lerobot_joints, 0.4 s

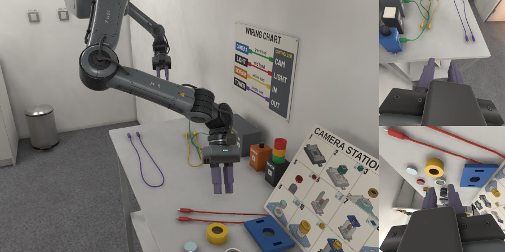R joints -36 34 25 93 -30 -73 -69, 161 -657 119, -20 -52 -83, 98 -5 -20, 25. L joints 52 58 -95 88 -44 37 7, 334 216 182, -26 -78 -57, -95 31 0, 30. Torso joints 693. Base. Camera -268 -1335 685, 39 82 -42, 90 -44 -1
{"right_j1.pos": -36.3, "right_j2.pos": 33.7, "right_j3.pos": 25.2, "right_j4.pos": 93.0, "right_j5.pos": -29.5, "right_j6.pos": -73.4, "right_j7.pos": -69.4, "right_grip.pos": 27, "left_j1.pos": 51.7, "left_j2.pos": 57.9, "left_j3.pos": -95.1, "left_j4.pos": 87.7, "left_j5.pos": -44.0, "left_j6.pos": 37.3, "left_j7.pos": 7.3, "left_grip.pos": 32, "t1.pos": 693.3, "forward.pos": 0.0, "left.pos": 0.0, "turn_left.pos": 0.0}

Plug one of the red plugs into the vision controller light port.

{"right_j1.pos": -46.2, "right_j2.pos": 40.2, "right_j3.pos": 24.5, "right_j4.pos": 97.6, "right_j5.pos": -37.9, "right_j6.pos": -60.7, "right_j7.pos": -81.9, "right_grip.pos": 27, "left_j1.pos": 51.7, "left_j2.pos": 57.9, "left_j3.pos": -95.1, "left_j4.pos": 87.8, "left_j5.pos": -44.0, "left_j6.pos": 37.3, "left_j7.pos": 7.4, "left_grip.pos": 32, "t1.pos": 692.9, "forward.pos": 0.0, "left.pos": 0.0, "turn_left.pos": 0.0}
